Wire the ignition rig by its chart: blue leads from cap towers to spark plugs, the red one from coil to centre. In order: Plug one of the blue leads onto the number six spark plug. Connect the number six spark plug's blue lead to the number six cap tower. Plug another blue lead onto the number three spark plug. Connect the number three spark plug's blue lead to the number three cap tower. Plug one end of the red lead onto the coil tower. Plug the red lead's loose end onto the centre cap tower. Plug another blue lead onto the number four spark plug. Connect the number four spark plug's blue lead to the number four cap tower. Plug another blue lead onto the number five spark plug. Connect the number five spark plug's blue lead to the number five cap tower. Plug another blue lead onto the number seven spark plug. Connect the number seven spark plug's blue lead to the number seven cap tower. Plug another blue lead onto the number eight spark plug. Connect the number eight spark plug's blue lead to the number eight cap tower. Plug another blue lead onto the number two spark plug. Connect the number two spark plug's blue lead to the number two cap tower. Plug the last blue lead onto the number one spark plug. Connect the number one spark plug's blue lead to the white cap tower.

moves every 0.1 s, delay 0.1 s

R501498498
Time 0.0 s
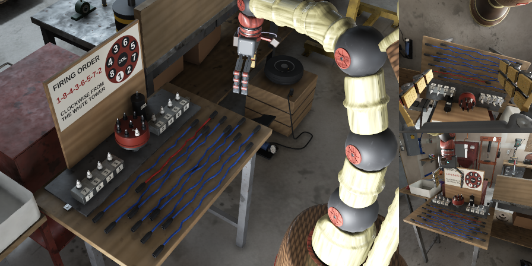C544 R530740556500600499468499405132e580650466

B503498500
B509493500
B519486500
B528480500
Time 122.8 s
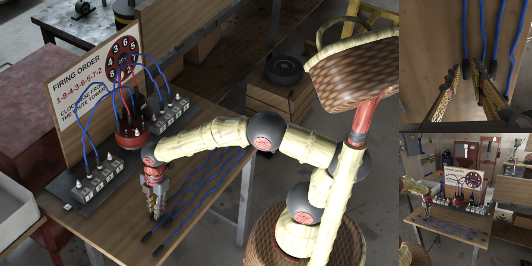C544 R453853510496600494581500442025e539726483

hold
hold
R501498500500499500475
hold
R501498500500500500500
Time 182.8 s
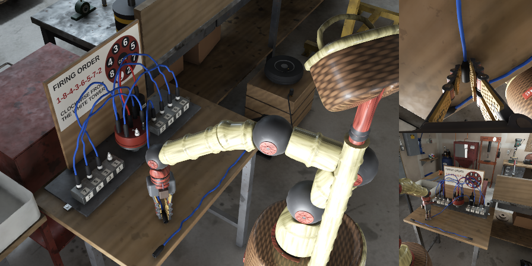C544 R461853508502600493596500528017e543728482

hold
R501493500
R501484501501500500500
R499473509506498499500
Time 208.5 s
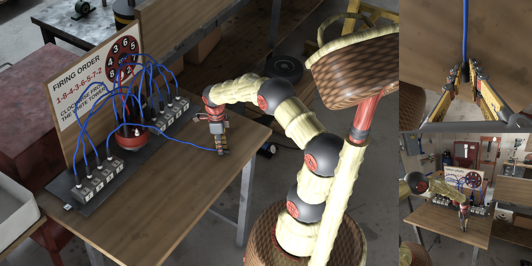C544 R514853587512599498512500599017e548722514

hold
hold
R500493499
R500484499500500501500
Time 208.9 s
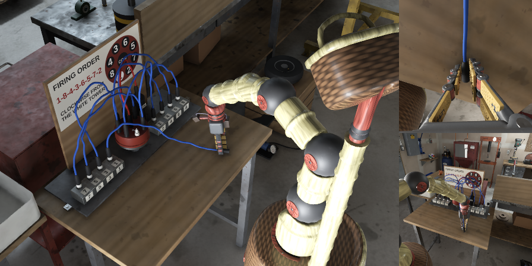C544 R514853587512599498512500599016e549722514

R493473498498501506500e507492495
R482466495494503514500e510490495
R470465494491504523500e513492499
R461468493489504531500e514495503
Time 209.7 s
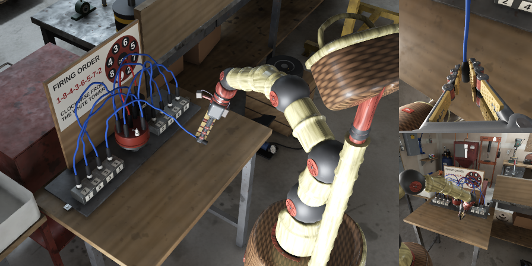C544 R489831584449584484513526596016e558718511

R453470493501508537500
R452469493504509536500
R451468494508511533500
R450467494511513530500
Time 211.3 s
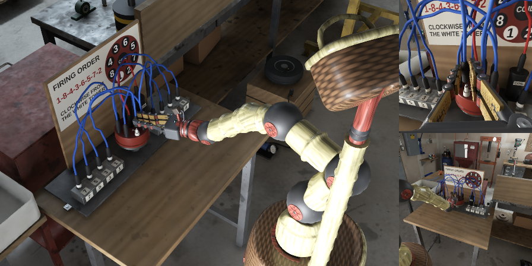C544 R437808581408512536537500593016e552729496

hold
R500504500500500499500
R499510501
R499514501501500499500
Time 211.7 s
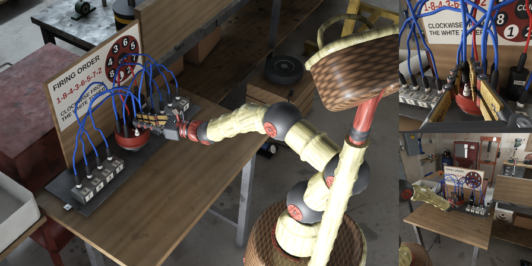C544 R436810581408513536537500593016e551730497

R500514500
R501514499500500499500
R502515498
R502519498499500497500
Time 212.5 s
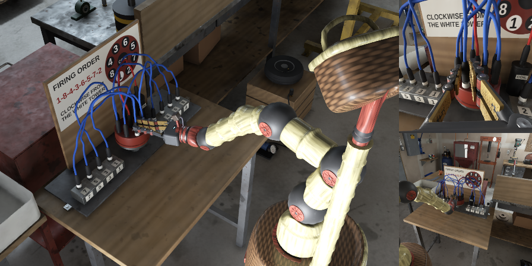C544 R436817581408513537537498593017e547733501

R504526497
R504519498497500495500
R503511498497500496500
R502503499498500498500
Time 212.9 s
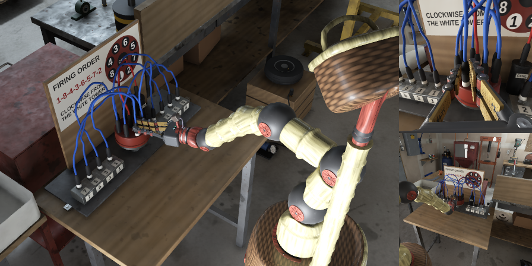C544 R436817581408513537537499593016e548733501

R502496499499500499500
R501494499499500500500
hold
hold
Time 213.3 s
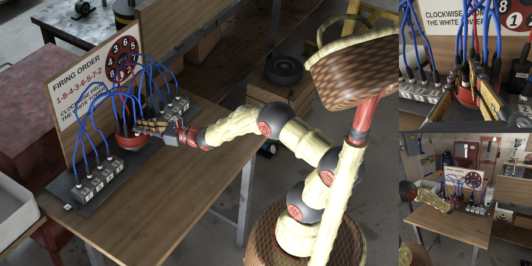C544 R436817581408514537537499593016e548732500

hold
R502494499500500501510
R502494499500500501508
hold
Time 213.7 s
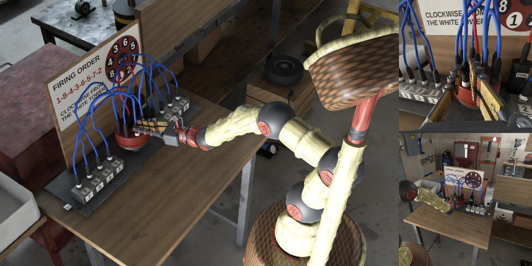C544 R436817581408514537537499593016e548732500

hold
hold
R501501499
R501501499
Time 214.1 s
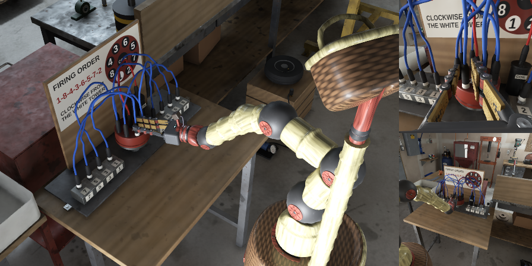C544 R436815581408513537537499593024e549732500

R508497496
R519493492
R533489486
R541489483
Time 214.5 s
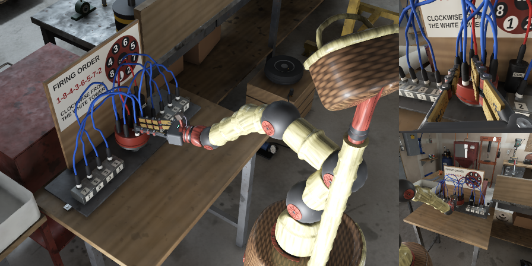C544 R443813579408513537537500593024e553729496

R538491484
R527495488
R514498494
R505499498
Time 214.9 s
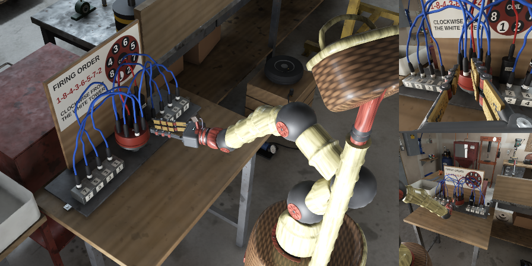C544 R455811574408513537537500593024e559724491

hold
hold
hold
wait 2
R501498500
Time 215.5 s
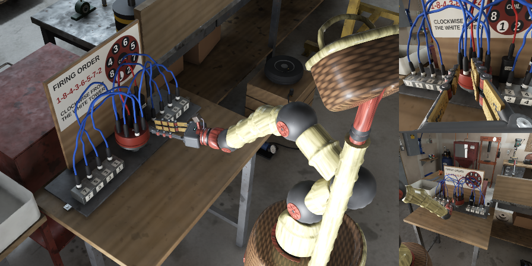C544 R455811574408513537537500593024e559724491

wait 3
R509499502500500500540
R518499506500500499540
R526499509500500499540
R529498511501500500540
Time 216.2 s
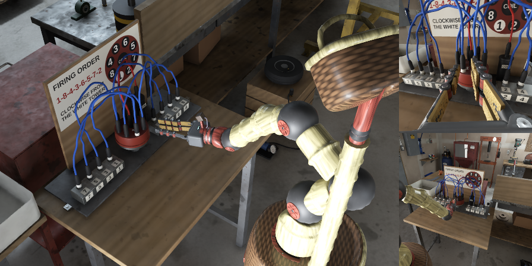C544 R460811576408514536537499593025e561723491

R531500511501500500540
R531500512500500500540
R531499512500500500540
R531499511500500500540
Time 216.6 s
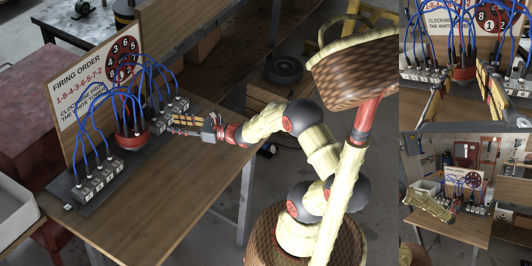C544 R473811581408514536536499593061e564723493

R531499511500500500534
R501499500500501500500
hold
hold
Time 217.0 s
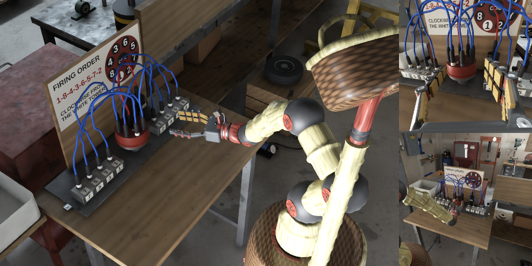C544 R473811580408514536536499593090e564722493

hold
hold
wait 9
R489505502
R479511504
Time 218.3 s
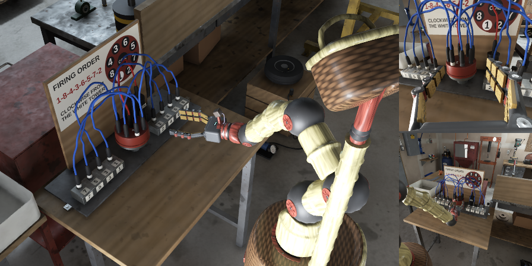C544 R472812581408513536536499593090e564723494

R481511502
hold
Re492490514
hold
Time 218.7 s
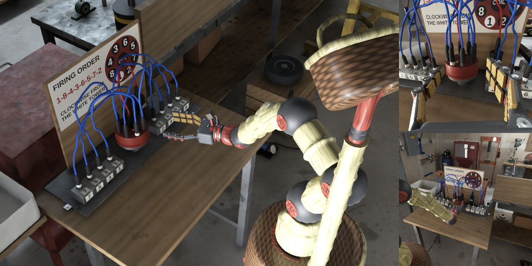C544 R467815582408513536536499593090e561725497

Re493493512
hold
R500499499
Re497499505
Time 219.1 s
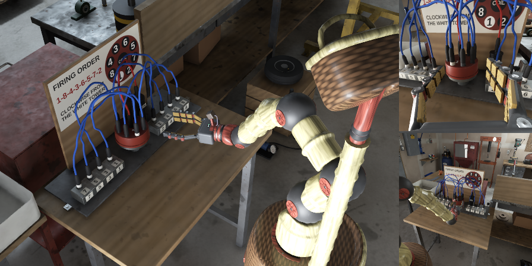C544 R467815582408514536536499593090e560723499

hold
hold
hold
hold
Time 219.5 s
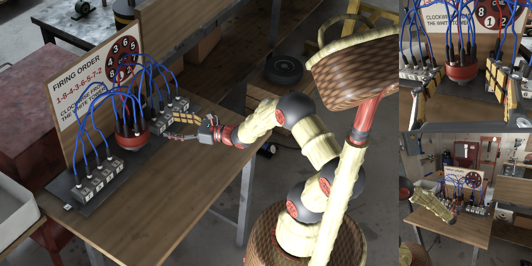C544 R467815582408513536536499593090e560723499

hold
hold
hold
hold
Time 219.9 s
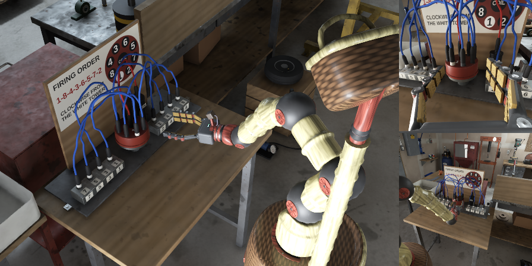C544 R467815582408513536536499593090e560723499

hold
hold
hold
hold
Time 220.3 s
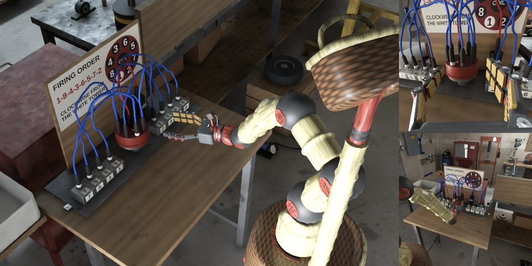C544 R467815582408513536536499593090e560723499

done
